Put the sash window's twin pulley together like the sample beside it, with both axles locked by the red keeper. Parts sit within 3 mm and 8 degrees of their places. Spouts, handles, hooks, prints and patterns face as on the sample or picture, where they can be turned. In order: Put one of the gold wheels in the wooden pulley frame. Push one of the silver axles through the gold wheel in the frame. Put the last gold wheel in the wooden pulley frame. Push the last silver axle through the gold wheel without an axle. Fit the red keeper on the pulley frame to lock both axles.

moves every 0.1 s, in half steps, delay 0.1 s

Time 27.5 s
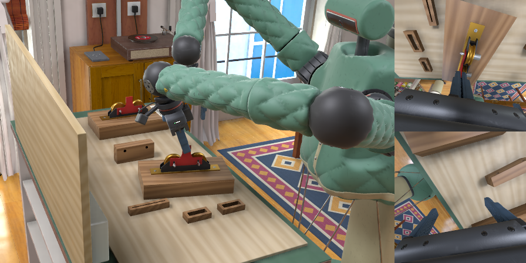C524 R493659619500600502402500479110e514557734 L496659563533594507479500598001e569592473

L502502504
hold
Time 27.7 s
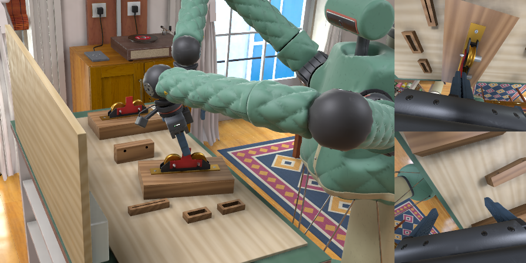C524 R493659619500600502402500479110e514557734 L496661563533594507479500598001e569592473

hold
hold
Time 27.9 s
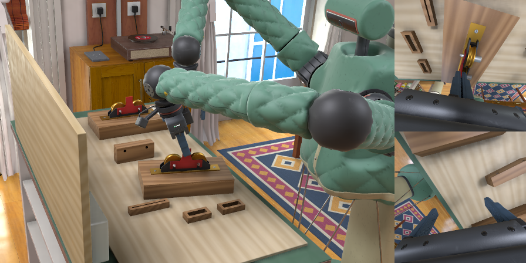C524 R493659619500600502402500479110e514557734 L496661563533594507479500598001e569593473

L502496501500500500532
hold
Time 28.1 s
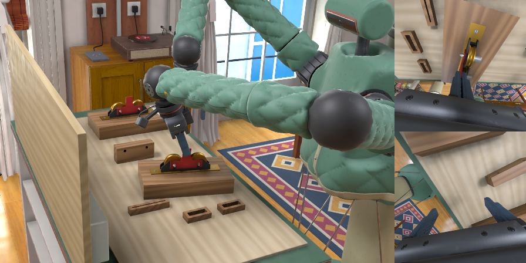C524 R493659619500600502402500479110e514557734 L496661563533594507479500598001e569593473

hold
hold
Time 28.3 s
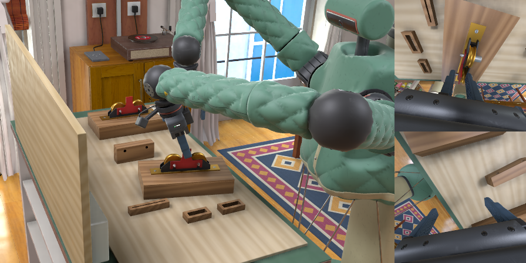C524 R493659619500600502402500479110e514557734 L496661563533594507479500598033e569593473

L501498503
hold
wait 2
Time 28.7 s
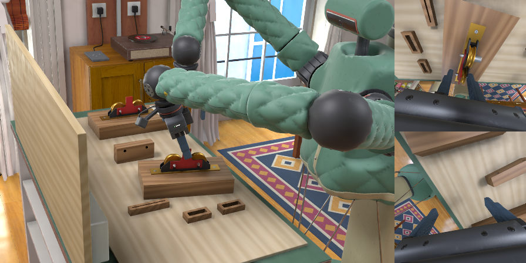C524 R493659619500600502402500479110e514557734 L496661563533594507479500598033e569593473

L503488502e494494506
L503474502
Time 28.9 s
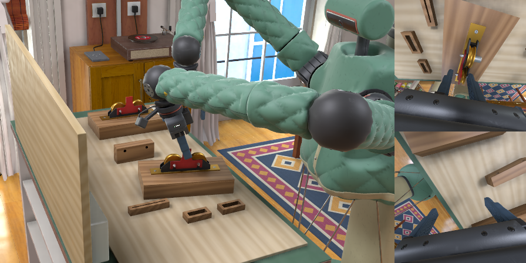C524 R493659619500600502402500479110e514557734 L496661563533594507479500598033e569593473

L504452498500500500540
L506428490500500500540
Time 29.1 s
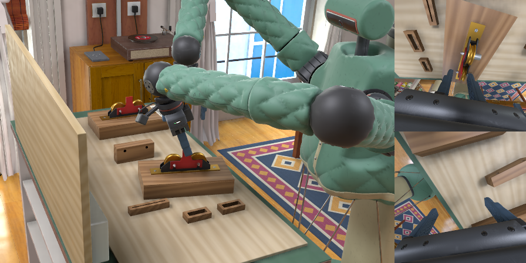C524 R493659619500600502402500479110e514557734 L496657563533594507479500598033e570591473

L515424469500500500540e528484491
L528438442500500500540e546496476
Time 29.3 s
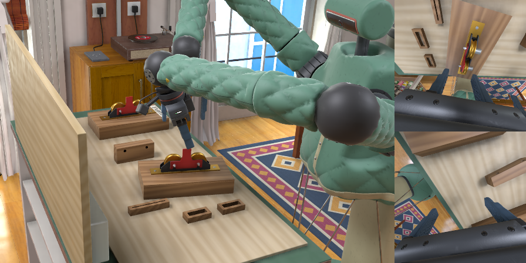C524 R493659619500600502402500479110e514557734 L497649561533594507479499598063e572589473

L534452427500500500537e554510466
L530464434e544514472
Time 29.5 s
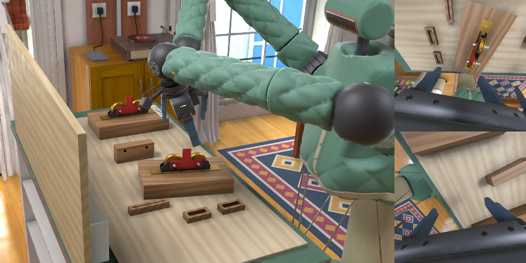C524 R493659619500600502402500479110e514557734 L501643554533594508479499598097e578588470

L522472453e529510482
L514482471
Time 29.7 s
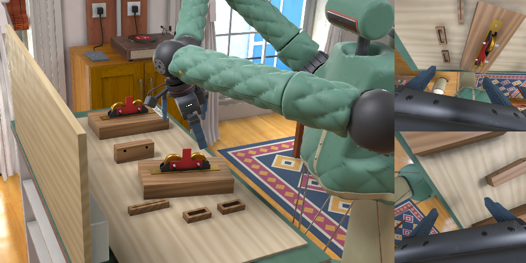C524 R493659619500600502402500479110e514557734 L504640546533594508479499598110e585590466

L509488489
L504494498
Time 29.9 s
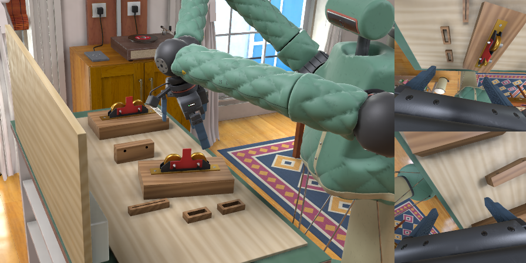C524 R493659619500600502402500479110e514557734 L505639544533594508479499598110e587590464

hold
hold
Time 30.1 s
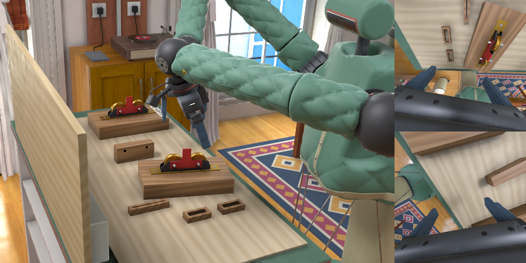C524 R493659619500600502402500479110e514557734 L505638544533594508479499598110e588590464

L503496502
hold
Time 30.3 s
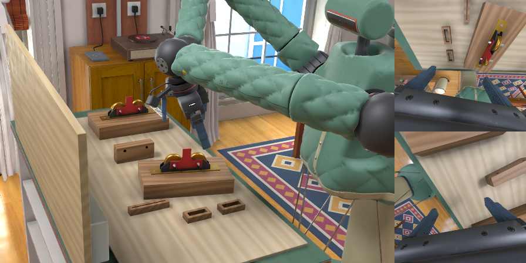C524 R493659619500600502402500479110e514557734 L505638543533594508479499598110e588590464

hold
hold
